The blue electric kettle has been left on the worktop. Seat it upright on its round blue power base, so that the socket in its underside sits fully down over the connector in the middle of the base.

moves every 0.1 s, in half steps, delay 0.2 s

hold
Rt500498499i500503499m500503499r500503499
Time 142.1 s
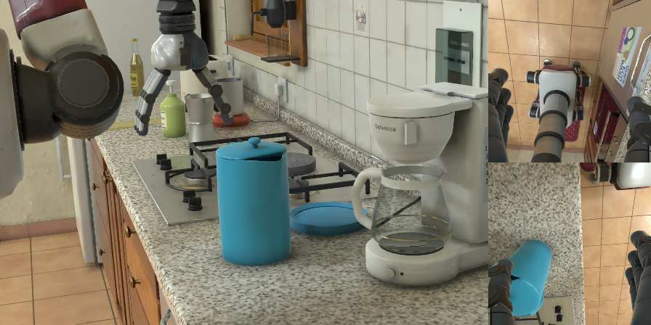C514 R470565589500600500403500476126t500425645i523574647m500574647r477574647e419464545 L375571599500600500597500525126t500576645i523426647m500426647r477426647e312494554

Rt500490494i500510495m500510495r500510495
Rt500481487i500520489m500520489r500520489
Rt500476482i500524484m500524484r500524484
Rt500480484i500519486m500519486r500519486
hold
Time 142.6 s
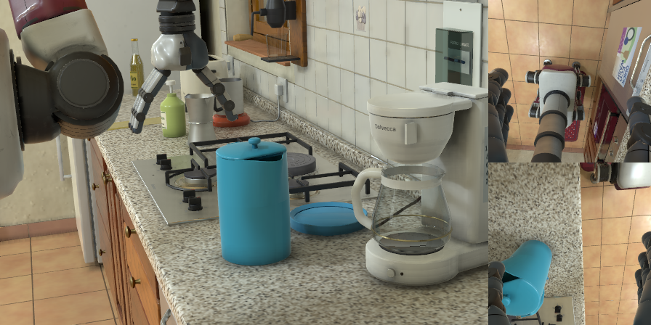C514 R470565589500600500403500476126t500414638i523587640m500587640r477587640e419464545 L375571599500600500597500525126t500576645i523426647m500426647r477426647e312494554

R500500500
hold
Rt500501501i500499501m500499501r500499501
R508504509504498502500t500505505i500494504m500494504r500494504e509500506
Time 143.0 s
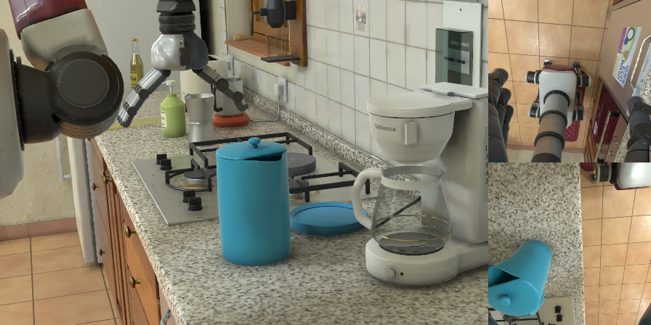C514 R470565589500600500403500476126t500398625i523601630m500601630r477601630e419464545 L375571599500600500597500524126t500576645i523426647m500426647r477426647e312494554

R523508521511496505500e524502518
R540512536519492507500t500506505i500495503m500495503r500495503e539502530
R555516547525490510500t500505503i500499500m500499500r500499500e555506540
R563518552528488510500t500510507i500496503m500496503r500496503e581502535
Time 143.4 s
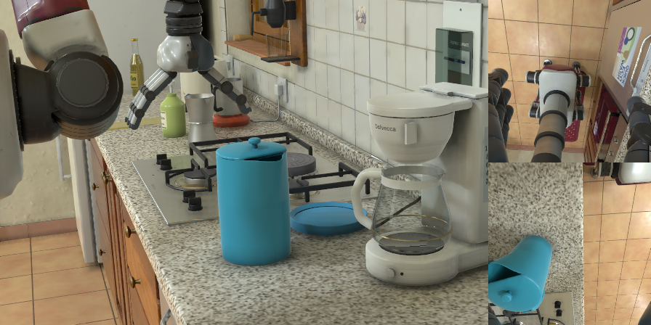C514 R473566592497600505404499474126t500402629i523596633m500596633r477596633e421465547 L375571599500600500597500524126t500576645i523426647m500426647r477426647e312494554

R567518554530488509500t500503502i500499500m500499500r500499500
R567518554531490511500t500507505i500497502m500497502r500497502
R567520554531490511500t500497498i500501499m500501499r500501499e615510511
R565522558531488511500i500501499m500501499r500501499e610520511
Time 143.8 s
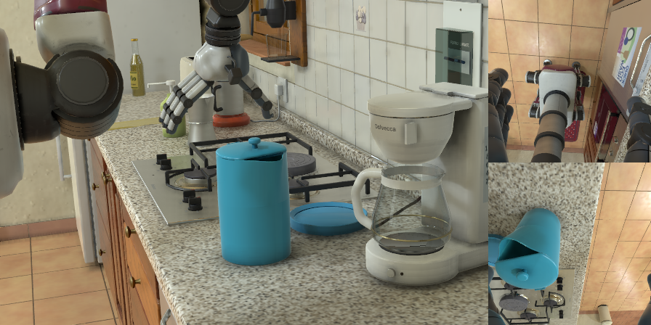C514 R488570605487596527407497464126t500409634i523593635m500593635r477593635e445465554 L375571599500600500597500524126t500576645i523426647m500426647r477426647e312494554

R560524559531488511500e614528506
R552526554528490510500e599534512
R544528548524492508500e583536513
R529524541520494506500e570532504
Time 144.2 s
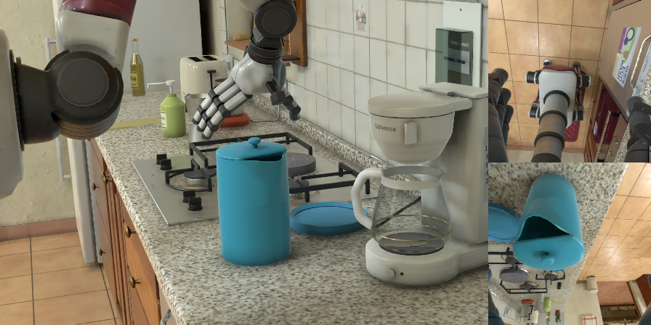C514 R499575616478588542410498457126t500406632i523593634m500593634r477593634e462469556 L375571599500600500597500524126t500576645i523426647m500426647r477426647e312494554

R518520531517494503500
R509512518511496502500
R503506508
R499500503
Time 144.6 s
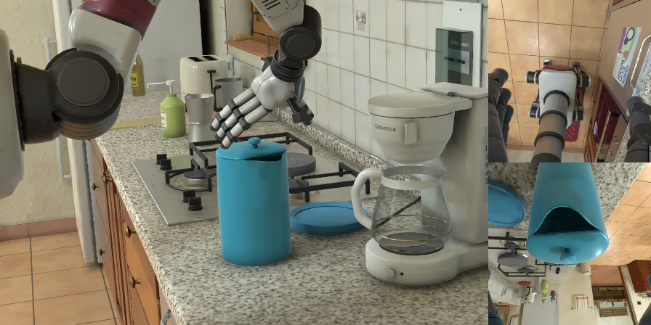C514 R505580624471580552412500452126t500406632i523593634m500593634r477593634e478476558 L375571599500600500597500524126t500576645i523426647m500426647r477426647e312494554

hold
hold
R497510507
R492526517i500499501m500499501r500499501
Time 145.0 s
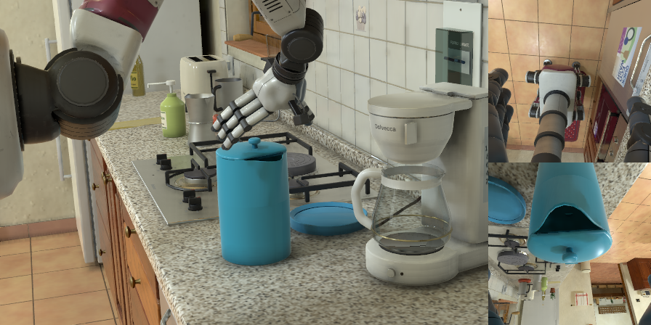C514 R505580625471580553412500452126t500406632i523593634m500593634r477593634e479477558 L375571599500600500597500524126t500576645i523426647m500426647r477426647e312494554

R485540529t500504503i500495504m500495504r500495504
R484548534
R483548533t500504503
R487542528t500503503i500495503m500495503r500495503
